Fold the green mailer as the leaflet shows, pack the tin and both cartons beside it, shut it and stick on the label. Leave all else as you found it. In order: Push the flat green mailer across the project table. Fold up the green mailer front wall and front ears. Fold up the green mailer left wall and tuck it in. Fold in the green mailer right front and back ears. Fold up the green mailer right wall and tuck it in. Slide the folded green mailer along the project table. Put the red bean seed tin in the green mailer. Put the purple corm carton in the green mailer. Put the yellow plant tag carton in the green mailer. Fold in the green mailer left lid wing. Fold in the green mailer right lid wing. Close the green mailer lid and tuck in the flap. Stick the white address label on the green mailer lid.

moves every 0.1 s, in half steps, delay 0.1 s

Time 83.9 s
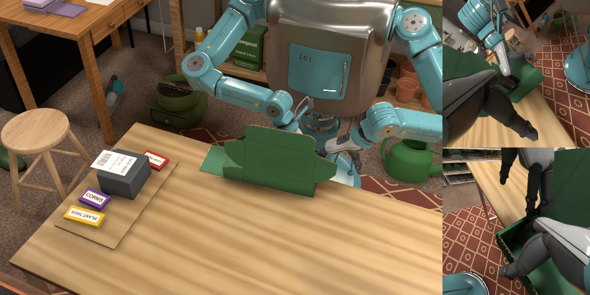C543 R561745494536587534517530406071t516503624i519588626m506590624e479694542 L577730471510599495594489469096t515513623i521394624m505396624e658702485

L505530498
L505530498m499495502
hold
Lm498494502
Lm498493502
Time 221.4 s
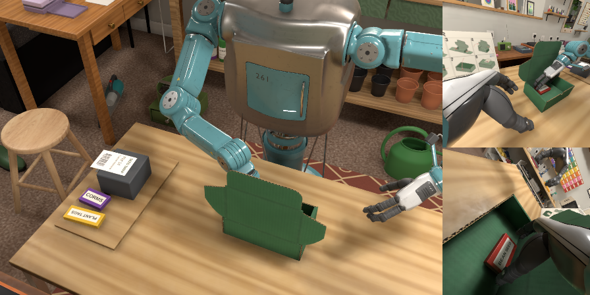C543 R524736431491598481591500458096t515491624i521603625m504603626e463697506 L591713428443571542559500580075t515498624i521408626m504408625e664653484

R452446548
R429470564503500499500
R417484572
R414486573
R412488568
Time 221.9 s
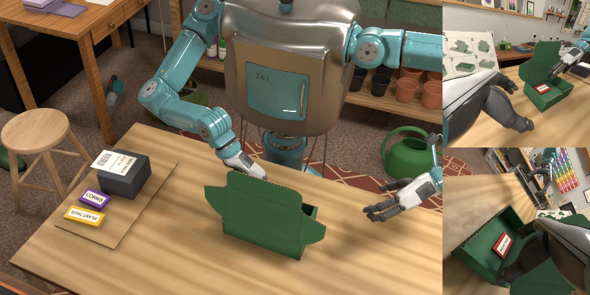C543 R508725446492598481590500457096t515491624i521603625m504603626e444697518 L591713428443571542559500580075t515498624i521408626m504408625e664653484

R406488561
R403488554503502499500
R400488551
R398490546
R396490536
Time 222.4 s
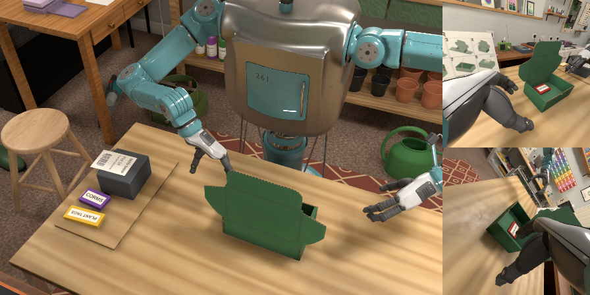C543 R483721461492598482590499457096t515491624i521603625m504603626e427694537 L591713428443571542559500581075t515498624i521408626m504408625e664653484

R393496517504502500500
R388500499
R387502492
R387502492
R389502493
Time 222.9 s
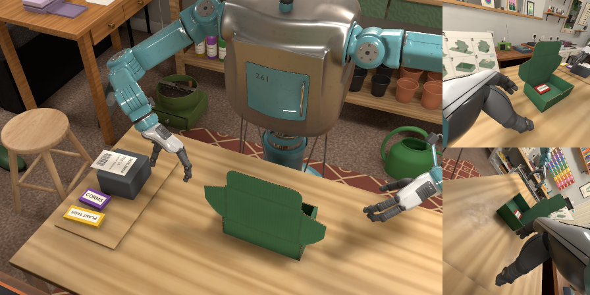C543 R454721463492598483590500456096t515491624i521603625m504603626e421690546 L591713428443571542559500581075t515498624i521408626m504408625e664653484

R390502491
R388502490
R387502492502502501500e498474481
R387500492
R391500492
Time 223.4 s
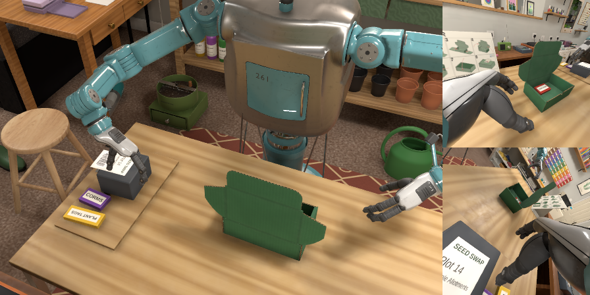C543 R424721461493598484590499455096t515491624i521603625m504603626e420684543 L591713428443571542559500580075t515498624i521408626m504408625e664653484

R405502492
R416502492
R428502494
R460500497
R487500499
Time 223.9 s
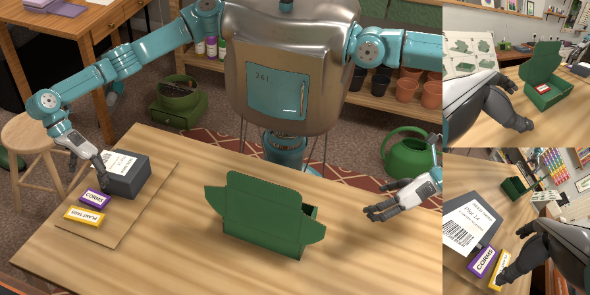C543 R402721459493598484589499455096t515491624i521603625m504603626e424676530 L591713428443571542559500580075t515498624i521408626m504408625e664653484

hold
hold
R500506500
R504536506
R508568510501502498500
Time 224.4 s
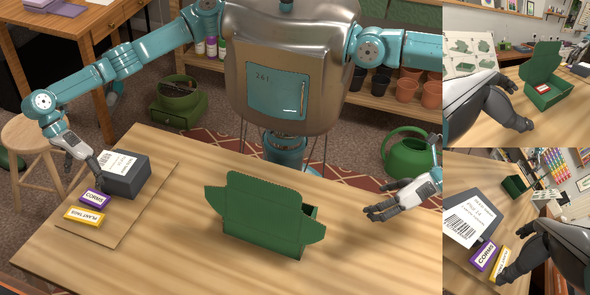C543 R402724460492598484589500455096t515491624i521603625m504603626e424678531 L591713428443571542559500580075t515498624i521408626m504408625e664653484

R508586510
R506584507
R503570503
R500554500
R498538499
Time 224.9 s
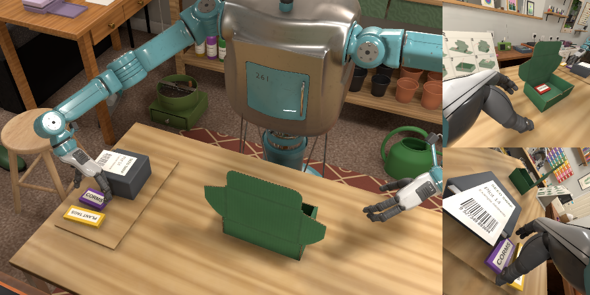C543 R403742462493599485589499455096t515491624i521603625m504603626e427685530 L591713428443571542559500580075t515498624i521408626m504408625e664653484

R500524500
R500510500
hold
hold
Rt500505501i500497500m500498500
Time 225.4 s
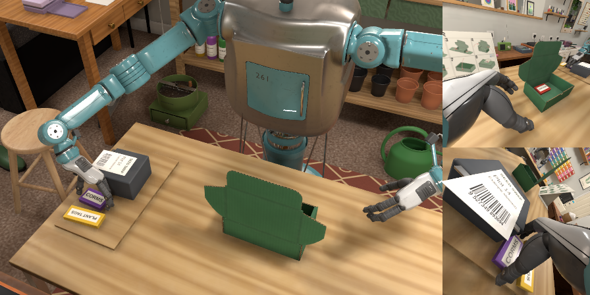C543 R403747461493599485589499455096t515491624i521603625m504603626e429686528 L591713428443571542559500580075t515498624i521408626m504408625e664653484

R500500500t500507501i500495500m500496500
Ri500495500m500496500
Rt500505500i500495500m500495500
Ri500495500m500495500
Rt500503500i500495500m500495500
